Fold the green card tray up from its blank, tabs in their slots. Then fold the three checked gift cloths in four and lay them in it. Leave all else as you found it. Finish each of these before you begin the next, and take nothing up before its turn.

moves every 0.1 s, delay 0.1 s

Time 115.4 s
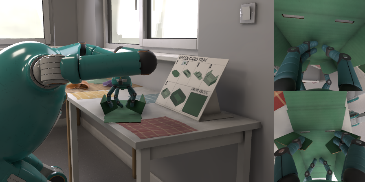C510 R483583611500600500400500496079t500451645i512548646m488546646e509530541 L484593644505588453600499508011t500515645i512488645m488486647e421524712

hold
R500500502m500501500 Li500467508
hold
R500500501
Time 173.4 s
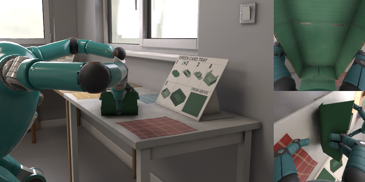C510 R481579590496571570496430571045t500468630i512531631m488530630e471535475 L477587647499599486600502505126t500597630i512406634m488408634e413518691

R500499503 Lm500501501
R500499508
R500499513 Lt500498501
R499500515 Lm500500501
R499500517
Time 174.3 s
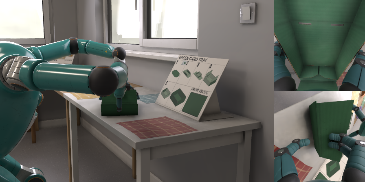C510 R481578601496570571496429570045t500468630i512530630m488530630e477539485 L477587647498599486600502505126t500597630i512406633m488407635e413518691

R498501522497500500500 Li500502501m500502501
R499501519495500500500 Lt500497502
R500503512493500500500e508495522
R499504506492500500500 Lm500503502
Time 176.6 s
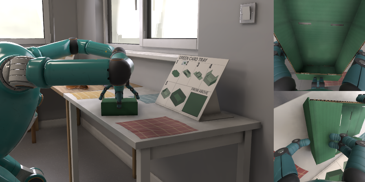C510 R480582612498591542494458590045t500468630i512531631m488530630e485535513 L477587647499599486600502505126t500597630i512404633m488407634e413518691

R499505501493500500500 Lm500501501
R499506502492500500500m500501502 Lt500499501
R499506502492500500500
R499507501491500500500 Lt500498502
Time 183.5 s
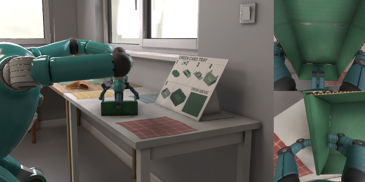C510 R480590610500600500495500600030t500478628i512525630m488525630e484531536 L477587647499599486600502505126t500596631i512404633m488407634e413519691

R500501499 Li500503501
R500501498 Lm500504502
R500501498i500497500 Lt500497503
R501501498 Lt500497502i500500501
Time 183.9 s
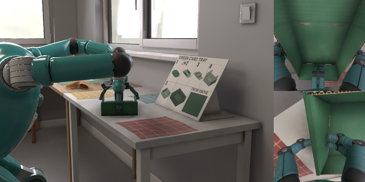C510 R480590610500600500495500600029t500479628i512524630m488525630e484531536 L477587647499599486600502505126t500596631i512406634m488407635e413519691

Rt500501500 Lt500498502i500499500m500502502
R500501498i500497499m500498499 Lm500501501
Ri500497499 Lt500499501m500501501
Lt500498501
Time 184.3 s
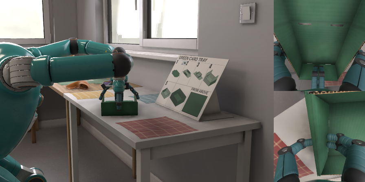C510 R480591609500600500495500600027t500480628i512524631m488524630e485532535 L477587647499599486600502505126t500597631i512405633m488407634e413519691

R500500500i500497499 L500500500i500501500
Rt500501500
Ri500497499 Lt500497502i500502501m500503502
Lt500496503m500504502
Ri500497499
hold
Lt500498502m500502502
Ri500497499m500499500 Lt500499501i500499500
Lm500501501
hold
Ri500497499m500499500 Lt500498502i500502501m500502501
Lt500497503i500503502m500503502
R500501499
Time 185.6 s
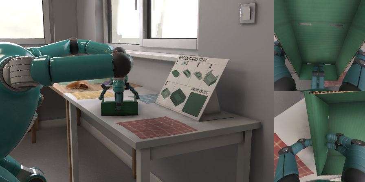C510 R480591609500600500495500600025t500481629i512523630m488523630e484532535 L477587647499599486600502505126t500597631i512404633m488407634e413519691

R500502497 Lt500497502i500502501
Rt500501499m500499500 Lt500498501i500501501
Li500501500m500502501
Ri500497500m500498500 Lm500501501
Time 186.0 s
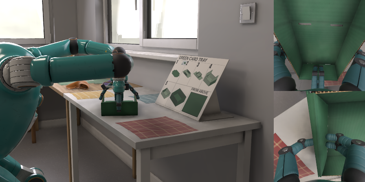C510 R480591608500600500495500600025t500481628i512523630m488523630e485532534 L477587647499599486600502505126t500596631i512405633m488407635e413519691

Rt500501500i500496499 Lt500499500i500501500
Rt500502500i500496499m500497500
R500500500t500503499i500495498m500497499 L500500500t500499501i500499500m500501501
Rt500503499i500495498m500497499 Lt500497503i500499500m500503502
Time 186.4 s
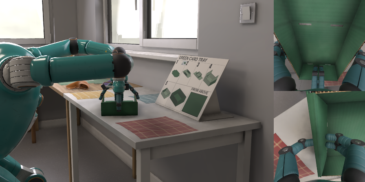C510 R480591608500600500495500600022t500482628i512521630m488522630e485532534 L477587647499599486600502505126t500597630i512406634m488407634e413519691

Rt500503499i500495498m500496499 Lt500496504i500501501m500504502
Rt500503499i500495498 Lt500496503i500505503m500502501
Rt500504499i500494499m500496499 Lt500497501i500506503m500501500
Rt500505499i500494499m500496499 Lt500498501i500504503
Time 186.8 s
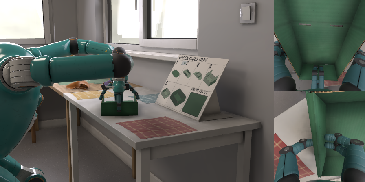C510 R480591608500600499495501600018t500484627i512519630m488519629e485532534 L477586647499599486600502505126t500596631i512405633m488407635e413518691

Rt500505498m500496499 Lt500499501i500503502m500500499
Rt500506498i500494498m500495499 Li500502502
Rt500506497i500493497
Rt500507497i500493497m500495498 Li500502501m500498499
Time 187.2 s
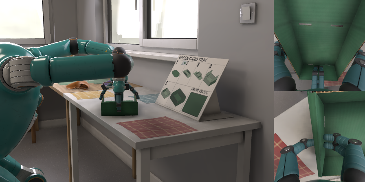C510 R480591608500600499495500600013t500486627i512516630m488516629e485532534 L477587647499599486600502505126t500597630i512406634m488408634e413519691

Rt500508496i500493497m500495498
Rt500508496i500493497m500495498 Li500501501
Rt500509496i500492497m500494498 Lt500499501i500501501m500500501
hold
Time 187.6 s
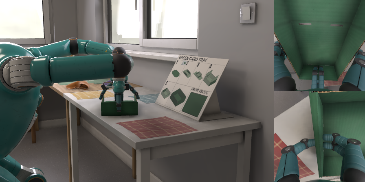C510 R480591608500600500495500600009t500488627i512514630m488514629e485532534 L477587647499599486600502505126t500597631i512406633m488406634e413519691

Rt500508496i500492497m500494498 Lm500501501
Rt500508496i500492497m500494498 Lm500501500
Rm500494498 Lm500502501
Rt500508496
R500501500t500509495i500492496m500493497
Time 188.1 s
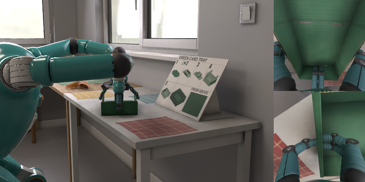C510 R480591608500600500495500600005t500490627i512512630m488512629e485532534 L477587647499599486600502505126t500597631i512405633m488407634e413519691

R500502500 Lm500501500
R500502500i500491496
R500503500 Li500501501
R500504500
R500505500
R500506500 Lm500499500
R500507500
R500508500
R500509500
R500510500
R500511500
hold
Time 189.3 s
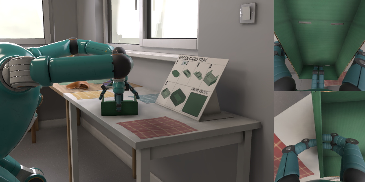C510 R480592608500600500495500600005t500490626i512511629m488512628e485532534 L477587647499599486600502505126t500597631i512405633m488406634e413519691

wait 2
L501495500t500499500i500501500
L501489500t500499500i500501500
L501484500t500502499i500498499m500498499
L502482501t500507494i500493496m500492495
